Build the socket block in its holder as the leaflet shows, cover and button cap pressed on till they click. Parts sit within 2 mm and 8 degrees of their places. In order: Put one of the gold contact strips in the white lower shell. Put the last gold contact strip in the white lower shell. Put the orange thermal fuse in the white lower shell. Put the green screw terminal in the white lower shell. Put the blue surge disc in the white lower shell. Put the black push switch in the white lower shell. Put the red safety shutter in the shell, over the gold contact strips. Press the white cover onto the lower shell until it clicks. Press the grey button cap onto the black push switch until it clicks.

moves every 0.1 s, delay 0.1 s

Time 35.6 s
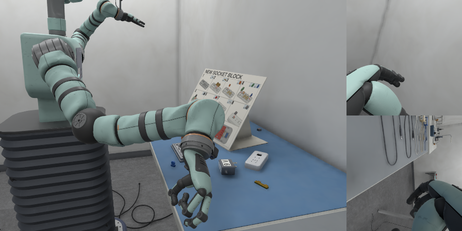C516 R509572344444579476540500408030t513510591i513569591m505537562e451546393 L450466609591542494496494400081t513510603i518411604m503411605e359483626

B548519559
B547518559
B541515552
B530511539
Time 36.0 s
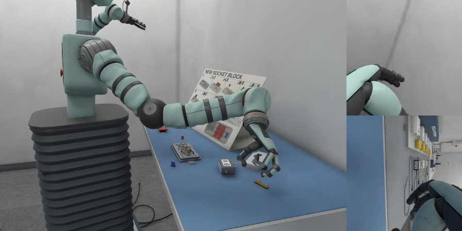C516 R553572386448578465556500417030t513510591i513569591m505537562e484547421 L450469638590543510514493401081t513510603i518411604m503411605e353483634

B516507521
hold
hold
hold
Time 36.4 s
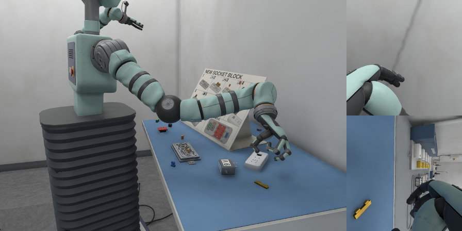C516 R563571399451579463560500420030t513510591i513569591m505537562e496547433 L445468644590542515519493402081t513510603i518411604m503411605e350484637

hold
hold
hold
hold
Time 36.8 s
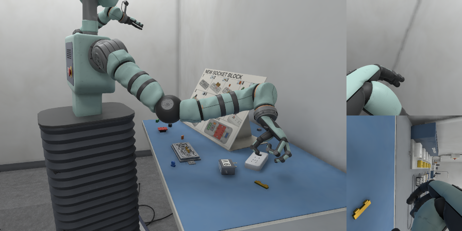C516 R563572398451579463560500420030t513510591i513569591m505537562e497546434 L446468644589543515519493402081t513510603i518411604m503411605e350483637

hold
hold
hold
R512499503
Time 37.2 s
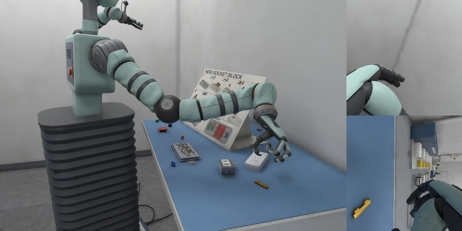C516 R563572398451579463560500420030t513510591i513569591m505537562e497546434 L445468644589542515519493402081t513510603i518411604m503411605e350483637

R524500506
R525501505
R516503502
R490507496500500499500
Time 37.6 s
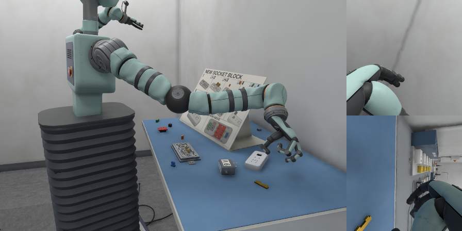C516 R572573400450578463560500420030t513510591i513569591m505537562e504540439 L446468644589542515519493402081t513510603i518411604m503411605e350483637

R466511490
R467515490
R480517493500501500500
R491511497
